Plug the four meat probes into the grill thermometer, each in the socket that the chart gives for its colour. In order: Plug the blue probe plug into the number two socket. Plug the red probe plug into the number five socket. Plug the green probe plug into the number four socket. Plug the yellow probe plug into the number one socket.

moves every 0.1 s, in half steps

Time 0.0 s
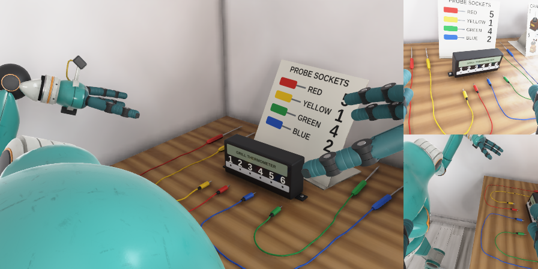C525 R537551353429542556557488582126t500425646i512574647m488574647e590592287 L453574457587538531537491407126t500575645i512426647m488426647e380617407

hold
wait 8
L502502500502502502500t500499500i500501500m500501500
L514508499508510506500t500491500i500509500m500509500
L528516499513518513500t500488500i500512500m500512500
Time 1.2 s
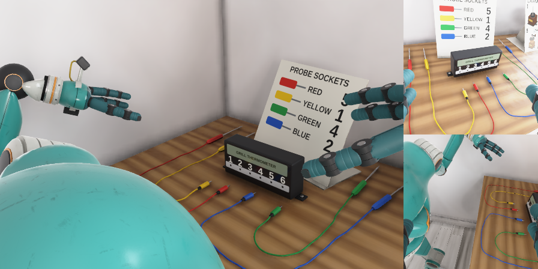C525 R537551353429542556557488582126t500425646i512574647m488574647e590592287 L455576456587540528532496405120t500569646i512432647m488432647e380617408

L534520499517522517500t500489500i500511500m500511500
L536520498517524519500t500492500i500511500m500511500
L538520496519526519500t500494500i500511500m500511500
L538522496519528517500t500494500i500511500m500511500
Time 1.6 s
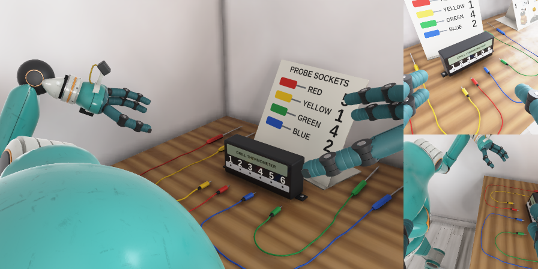C525 R537551353429542556557488582126t500425646i512574647m488574647e590592287 L463581455586549518513513402095t500558646i512446647m488446647e382614414

L540524496521530517500t500494500i500511500m500511500
L542524496521532519500t500493499i500511495m500511495
L542526496523534519500t500492499i500511491m500511491
L544528496525536519500t500492500i500513485m500513485
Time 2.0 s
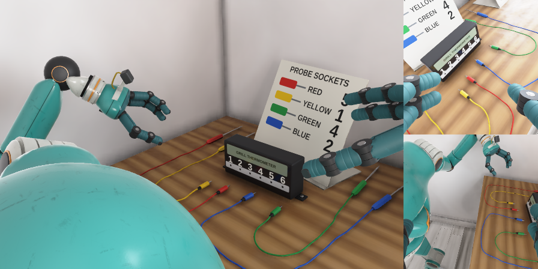C525 R537551353429542556557488582126t500425646i512574647m488574647e590592287 L472587454581558506485530406071t500549645i512462640m488462640e385610421

L548528496525538521500t500491496i500512488m500512488
L548530496525542521500t500491492i500511493m500511493
L548532496527544519500t500491489i500510498m500510498e530474543
L550532496527544519500t500488488i500512500m500512500
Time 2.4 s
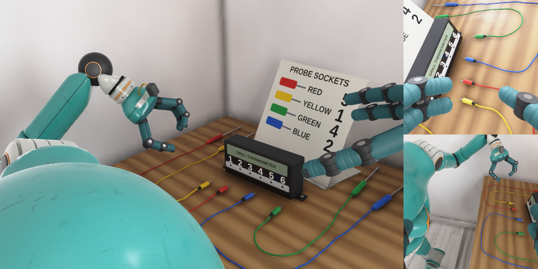C525 R537551353429542556557488582126t500425646i512574647m488574647e590592287 L483594453571571494451543424044t500537636i512476631m488476631e390603431

L550532496527546519500t500490492i500505500m500505500
L550534496527548519500t500492496i500505500m500505500
L548534498527548519500t500494499
L546534498527550519500t500495500
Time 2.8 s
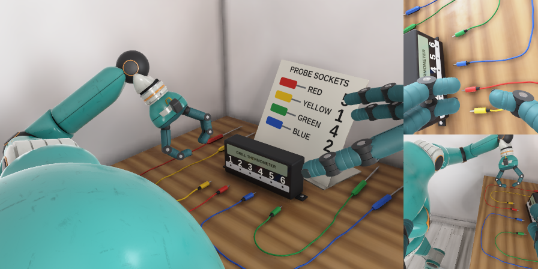C525 R537551353429542556557488582126t500425646i512574647m488574647e590592287 L494602452555582487422545457027t500526630i512482631m488482631e398593441

L544534498527550517500t500492500
L544534498527550513500
L540532498526548511500t500495500
L536532500524546511500t500498498i500503498m500503498
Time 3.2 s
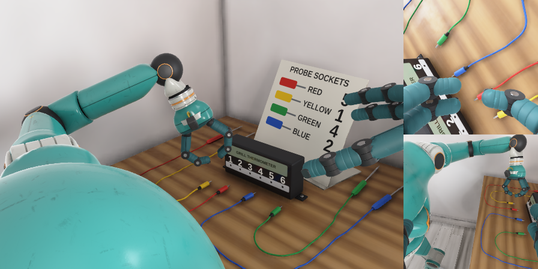C525 R537551353429542556557488582126t500425646i512574647m488574647e590592287 L502609452540590486409541498019t500519630i512483631m488483631e407582449

L532530501522544511500t500498500i500501500m500501500
L530528501520544511500t500499500e555498520
L528528501518544511500i500499501m500499501e557514516
L528528501518542511500
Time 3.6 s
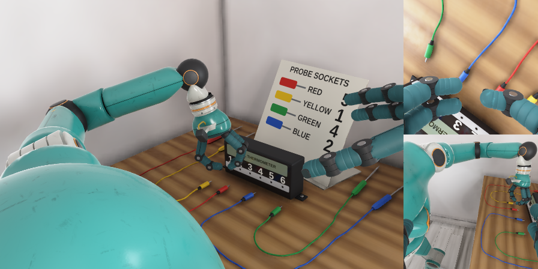C525 R537551353429542556557488582126t500425646i512574647m488574647e591592287 L509616452528595489411530534017t500518630i512483631m488483631e419580453

L528526501517540513500
L526526501513538515500
L522522503511536515500
L520520501511536515500
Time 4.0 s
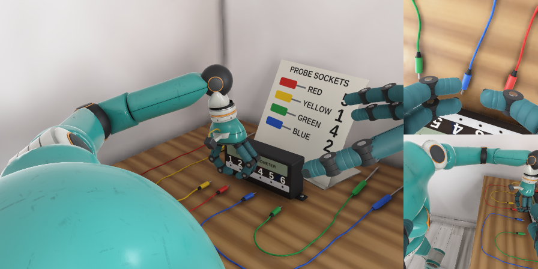C525 R537551353429542556557488582126t500425646i512574647m488574647e590592287 L514621453514599492423516562017t500518629i512483631m488483631e432584455

L520518501511534513500
L520518501511532513500e544498504
L520518503509530514500e544488504
L518516503507528514500e542484504
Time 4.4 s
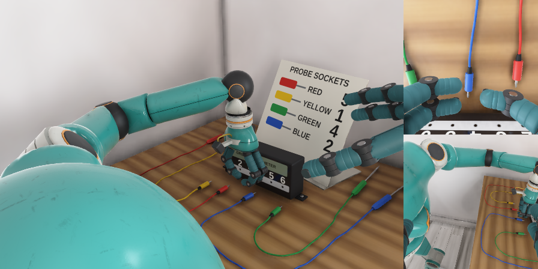C525 R537551353429542556557488582126t500425646i512574647m488574647e590592287 L518625454503600498439503579017t500518629i512483631m488483631e442584456

L510510502506518510500e526488501
L502504500
hold
hold
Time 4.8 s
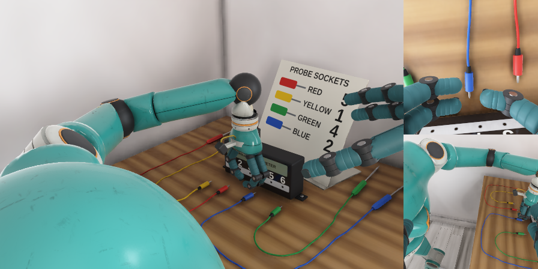C525 R537551353429542556557488582126t500425646i512574647m488574647e590592287 L518626454499600500443500582017t500518629i512483631m488483631e445582456

L500526496500500498500
L500552492
L498554494
L498540498
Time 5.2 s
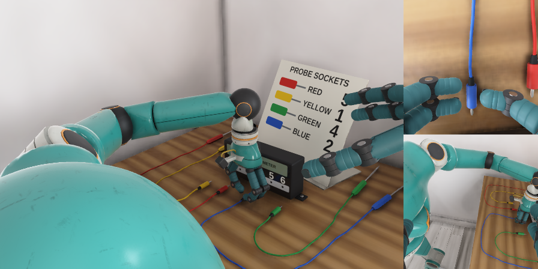C525 R537551353429542556557488582126t500425646i512574647m488574647e590592287 L518636453500600500443500582017t500518629i512483631m488483631e444586455

L500528500
L500520500
L500510500
hold
hold
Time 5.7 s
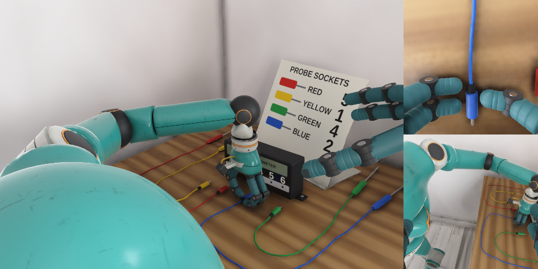C525 R537551353429542556557488582126t500425646i512574647m488574647e590592287 L518639453500600500444500583017t500518629i512484630m488484630e444588455

Lt500496500i500504500m500504500
Lt500495500i500505500m500505500
hold
Lt500497500i500505500m500504500
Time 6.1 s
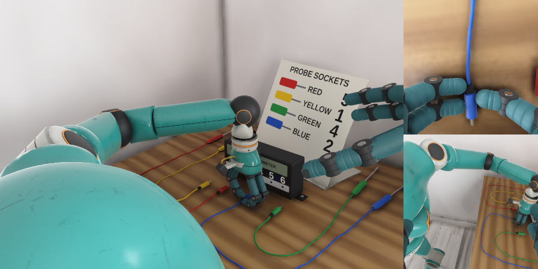C525 R537551353429542556557488582126t500425646i512574647m488574647e590592287 L518639453500600500444500583009t500513629i512488630m488488630e444588455

Lt500502501i500504501m500502501
Lt500502500i500499500m500500501
Lt500496497i500502498m500503498
Lt500490494i500506496m500507496
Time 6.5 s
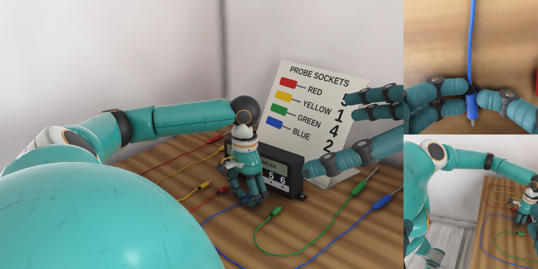C525 R537551353429542556557488582126t500425646i512574647m488574647e590592287 L518639452500600500444500583007t500513628i512490629m488489629e444588455

Lt500487493i500509495m500509495
L500494500i500510495m500510495
L498482502t500489494
L494460510492496492500i500510495m500511495
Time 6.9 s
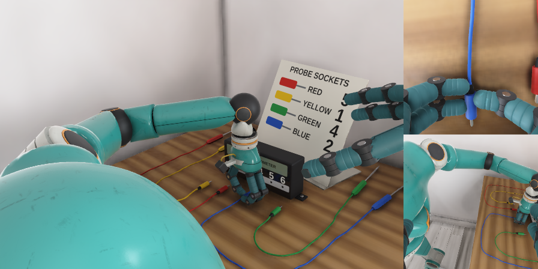C525 R537551353429542556557488582126t500425646i512574647m488574647e590592287 L518636453501600499443501582004t500511628i512491629m488490629e444587455

L483446519483494483500t500489493
L462458548477492479500i500510495
L447482572475492479500
L463506572477492479500
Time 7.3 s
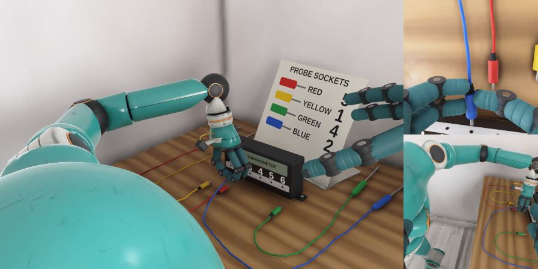C525 R537551353429542556557488581126t500425646i512574647m488574647e590592287 L510629464517597483440524577004t500511628i512491630m488490630e430581455

L489524560479492481500
L501522534486496489500
L502508510
hold
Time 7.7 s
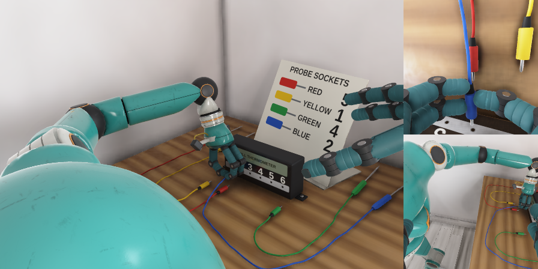C525 R537551353429542556557488581126t500425646i512574647m488574647e590592287 L510632470524594475441535573004t500511628i512491630m488490630e428584455

hold
hold
L502502504502500500500
L504502508
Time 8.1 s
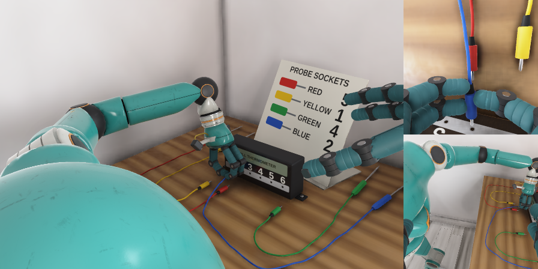C525 R537551353429542556557488582126t500425646i512574647m488574647e590592287 L510632471524594476441534573004t500511628i512491630m488490630e428584455

L508500510500502500500
L508500508
L508502506
L508500506
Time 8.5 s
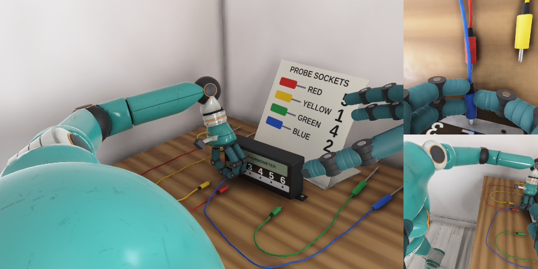C525 R537551353429542556557488582126t500425646i512574647m488574647e590592287 L512633472524594475441534573004t500511628i512491630m488490630e430584455

hold
L504500504
hold
hold
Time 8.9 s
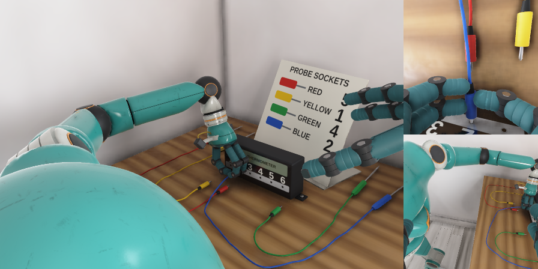C525 R537551353429542556557488582126t500425646i512574647m488574647e590592287 L512633472524594475441534574004t500511628i512491630m488490630e431585455

L506500506
L510500510
L513500513
L515500513500498500500
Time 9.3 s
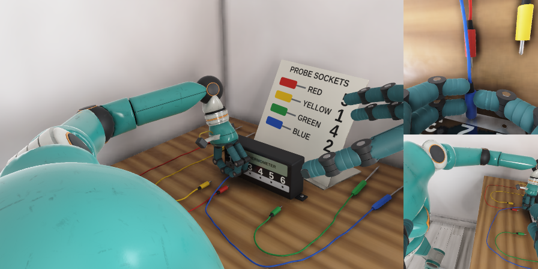C525 R537551353429542556557488582126t500425646i512574647m488574647e590592287 L513633473523594475441534573004t500511628i512491630m488490630e433585455

L517500515
L517500515500500500500
L513500513
L512500511
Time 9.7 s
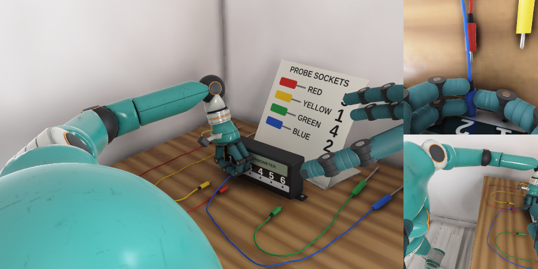C525 R536551353429542556557488582126t500425646i512574647m488574647e590592287 L514633474523594475441534573004t500511628i512491630m488490630e435586455

L504500502
L496500496
L494500496
hold
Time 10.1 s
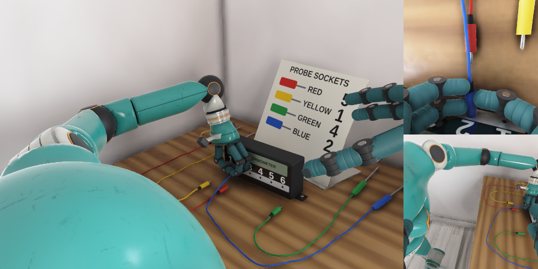C525 R537551353429542556557488581126t500425646i512574647m488574647e590592287 L514632474524594476441534573004t500511628i512491630m488490630e433585455

hold
Lt500488493i500510495m500511494
Lt500492495i500506497m500507496
Lt500500499i500498500m500499499
Lt500506501i500492501m500494500
Lt500507502i500492501m500493501
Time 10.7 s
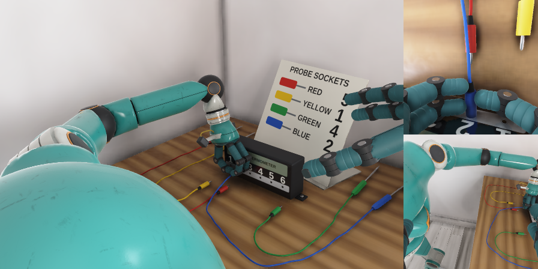C525 R537551353429542556557488582126t500425646i512574647m488574647e590592287 L514632474523594475441534573008t500513628i512489630m488488630e433585455

Lt500507502i500493501m500494501
Lt500503500i500497500m500497500
Lt500500499m500499500
L500498500t500499500
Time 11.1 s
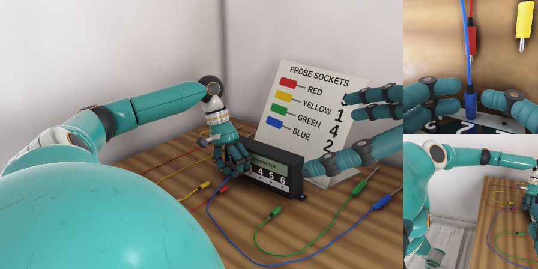C525 R537551353429542556557488582126t500425646i512574647m488574647e590592287 L513632474523594475441534573019t500519629i512482631m488483630e433585455

L494486500502500502500i500501500
L486470495506500504500
L477460483512500511500
L469460467517498517500
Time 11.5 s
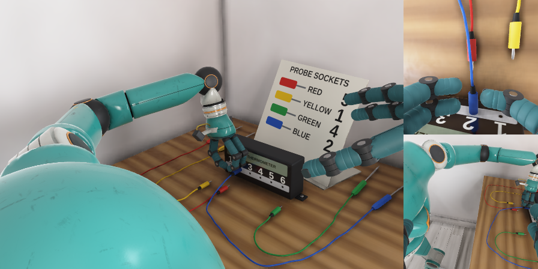C525 R537551353429542556557488582126t500425646i512574647m488574647e590592287 L509626471518597482439525575018t500518630i512483631m488482631e430581455

L470478455521498519500
L472502453521500521500
L480522463519500521500
L491528478517500517500
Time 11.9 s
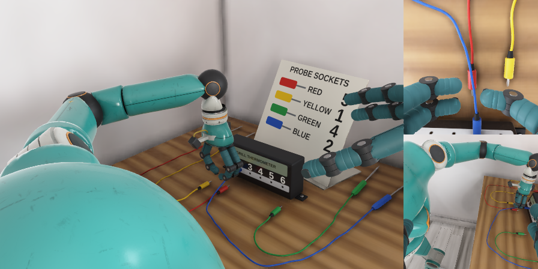C525 R537551353429542556557488582126t500425646i512574647m488574647e590592287 L504627463503600498436504577018t500518630i512483631m488482631e428577455

L496518490512500511500
hold
L500500500
hold
hold
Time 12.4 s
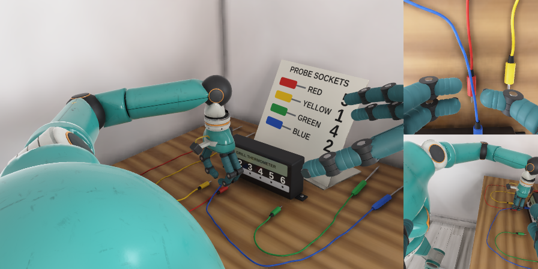C525 R537551353429542556557488582126t500425646i512574647m488574647e590592287 L503629462500600501436499577018t500518630i512483631m488482631e429578456

hold
L515510485
L525520471498500500500
L519526481
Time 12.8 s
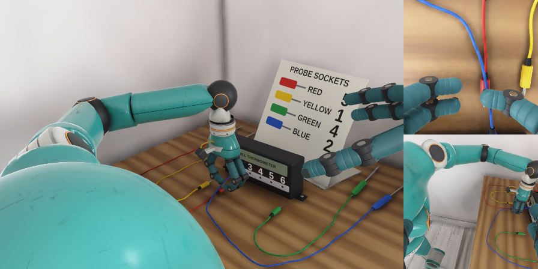C525 R537551353429542556557488582126t500425646i512574647m488574647e590592287 L507632458500600500436500577018t500518630i512483631m488482631e432580456

L502526498e500504500
L487520511
L483510517
L485508515
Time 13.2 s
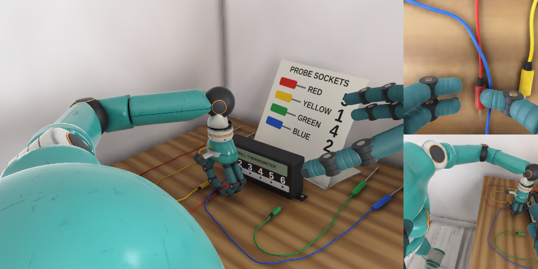C525 R537551353429542556557488582126t500425646i512574647m488574647e591592287 L505635461500600500436500577018t500518630i512483631m488482631e430581456

L487512511
L494518506
L500520500
L502514498
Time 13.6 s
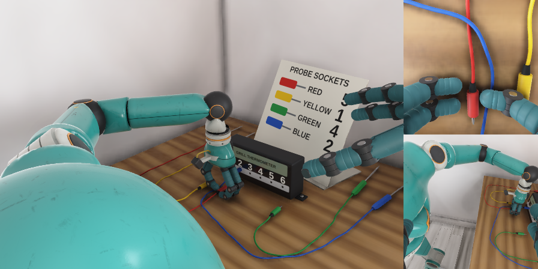C525 R537551353429542556557488582126t500425646i512574647m488574647e590592287 L504638462500600500436500577018t500518629i512483631m488482631e429581455

hold
hold
Lt500496501i500505500m500505500
hold
Lt500502501i500505500m500505500
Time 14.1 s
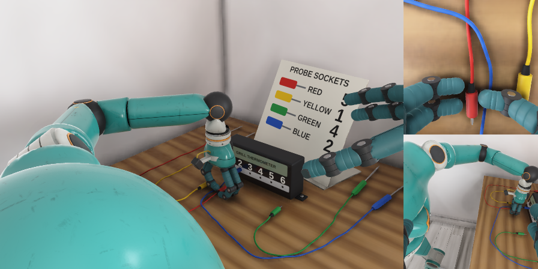C525 R537551353429542556557488582126t500425646i512574647m488574647e590592287 L503639462500600501436500577012t500515629i512487631m488486631e429581455

Lt500503501i500505500m500505500
Li500505500m500505500
Li500505500m500505500
Li500505500m500505500
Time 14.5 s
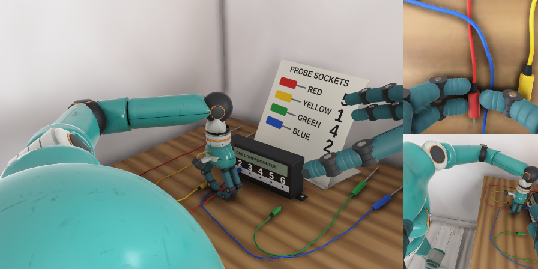C525 R537551353429542556557488582126t500425646i512574647m488574647e590592287 L504639462500600501436500577008t500517628i512492631m488491631e429581455

Li500505500m500501500
Lt500497500i500502499m500502499
Lt500491497i500506496m500506496
Lt500486494i500509494m500511494
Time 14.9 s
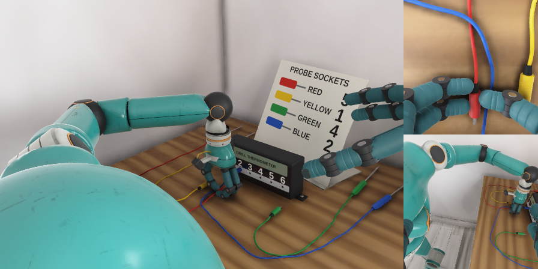C525 R537551353429542556557488582126t500425646i512574647m488574647e590592287 L504639462500600501436500577005t500516628i512494630m488493630e429581455

Lt500485493i500511493m500511493
L502502496
L504498492m500512493
L513494487
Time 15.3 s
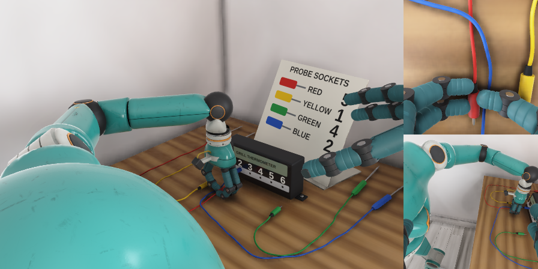C525 R537551353429542556557488582126t500425646i512574647m488574647e590592287 L504638461500600500436500577003t500514628i512495630m488493630e429581455

L521488479
L519476481496500496500
L508462492490500492500
L514454493487500487500
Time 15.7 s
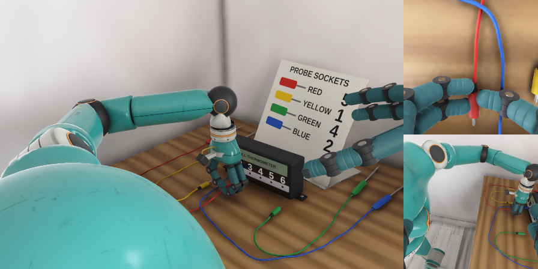C525 R537551353429542556557488582126t500425646i512574647m488574647e591592287 L507633458503600497436504577003t500514629i512495630m488493630e431581456

L539458478483500483500
L561476469481500481500
L575500469481500483500
L571518479483500483500
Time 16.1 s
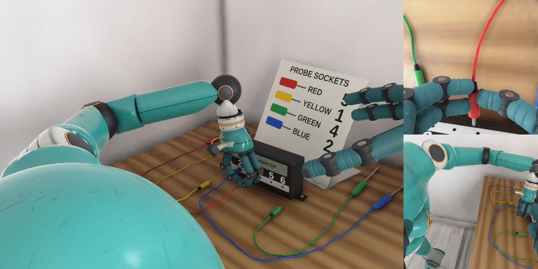C525 R537551353429542556557488582126t500425646i512574647m488574647e591592287 L520628452516597483438523575003t500514629i512495630m488493630e437584456

L554530496485500483500
L532526507489500487500
hold
hold
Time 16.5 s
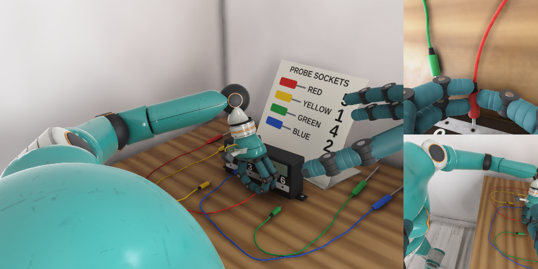C525 R537551353429542556557488582126t500425646i512574647m488574647e591592287 L528632452524594475441534573003t500514629i512495630m488493630e441590455

L500500500
hold
L502500502498498502500
L506498504494498506500
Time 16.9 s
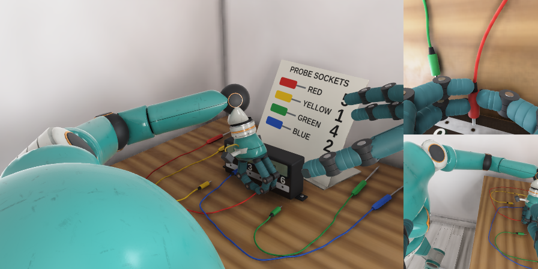C525 R537551353429542556557488582126t500425646i512574647m488574647e590592287 L528632452524594475440534572003t500514629i512495630m488493630e441590455

L510498506494500508500
L510498506
L510498506
L508500508
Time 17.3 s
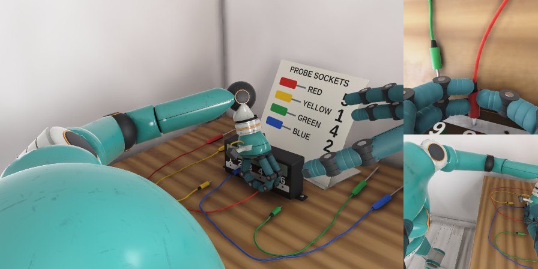C525 R537551353429542556557488582126t500425646i512574647m488574647e591592287 L530632453520594472439534571003t500514629i512495630m488493630e446590455

L506500506
hold
L504500504
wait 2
L506500506500498500500
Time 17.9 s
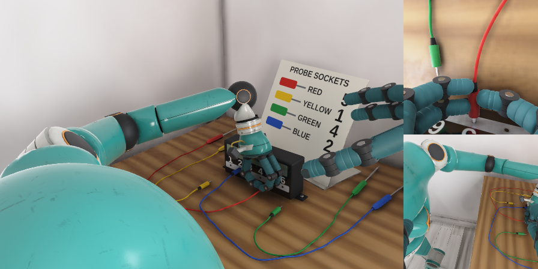C525 R537551353429542556557488582126t500425646i512574647m488574647e590592287 L530632454520594472439534571003t500514629i512495630m488493630e446590455

L510500510498498502500
L512500511
L513500515
L517500517
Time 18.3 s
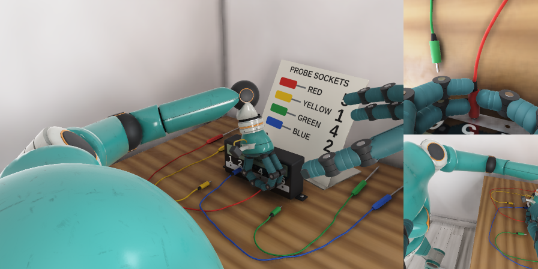C525 R537551353429542556557488582126t500425646i512574647m488574647e590592287 L531632455519594471438534571003t500514629i512495630m488493630e449590454

L519500519
hold
L511500513
L504500506
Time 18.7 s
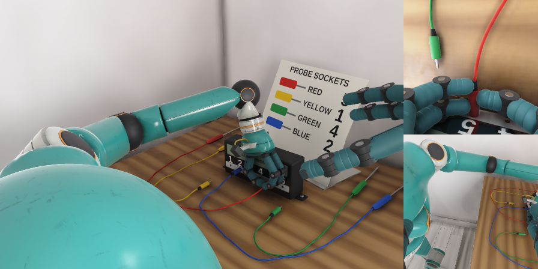C525 R536551353429542556557488582126t500425646i512574647m488574647e590592287 L532632455520594472438534571003t500514629i512495630m488493631e449590454

L498500498
L496502498
L498502498
hold
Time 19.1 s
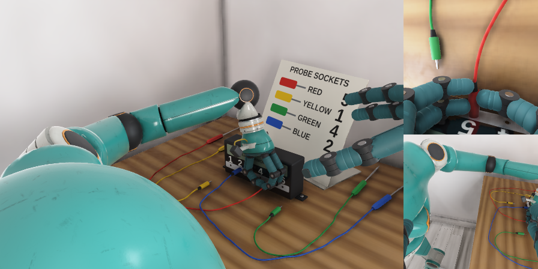C525 R537551353429542556557488581126t500425646i512574647m488574647e591592287 L532632455520594472438534571003t500514629i512495630m488493631e448590455

hold
Lt500486492i500511493m500512493
Lt500490494i500506495m500507495
Lt500498499i500496499m500498499
Lt500503501i500489500m500491500
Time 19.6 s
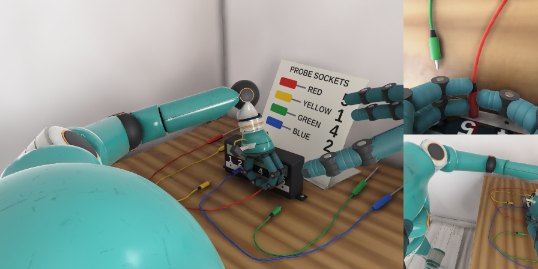C525 R537551353429542556557488582126t500425646i512574647m488574647e590592287 L532632455520594472438534571005t500514629i512492630m488491630e448590454

Lt500504501i500489501m500491500
Lt500505501i500491501m500492500
Li500496500m500496500
Lt500501500i500499500m500499500
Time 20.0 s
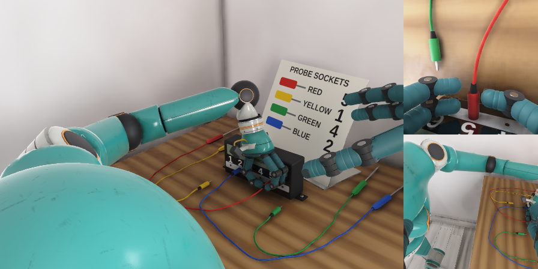C525 R537551353429542556557488582126t500425646i512574647m488574647e590592287 L532632455520594472438534571019t500519630i512483630m488482630e448590454

L500496500
L492482498502500502500t500499500
L486466491506500504500
L489458468514498509500
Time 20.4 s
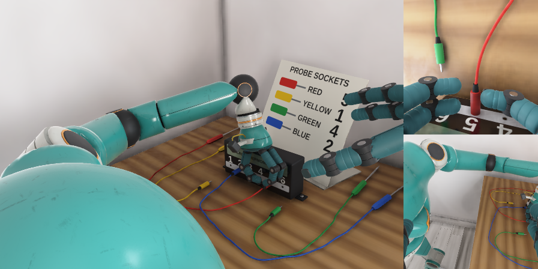C525 R537551353429542556557488582126t500425646i512574647m488574647e590592287 L530627453518595475437530571018t500518630i512483631m488483630e447588455

L497462442521496515500
L511484430523496517500
L523508429523496517500
L520526443523494517500e558502491
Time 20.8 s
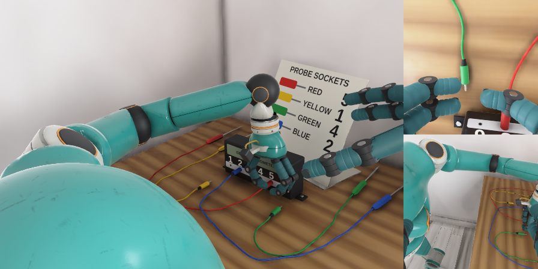C525 R537551353429542556557488582126t500425646i512574647m488574647e590592287 L532625439506600493432509573018t500518630i512483631m488483630e455586455

L512530462519496515500e546496492
L503520482512498511500e526496495
hold
hold
